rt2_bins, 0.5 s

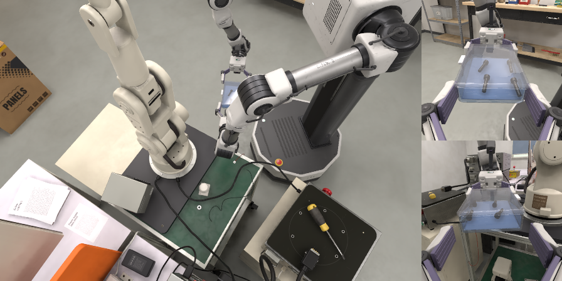R 419 -40 164, 37 93 0, 93 -37 0, 96. L 462 71 171, -37 -91 -19, -93 38 0, 87. Camera 645 680 1174, -5 -43 -90, -97 23 -5

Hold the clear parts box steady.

0 138 152 127 128 128 127 0 128 128 128 128 128 128 69
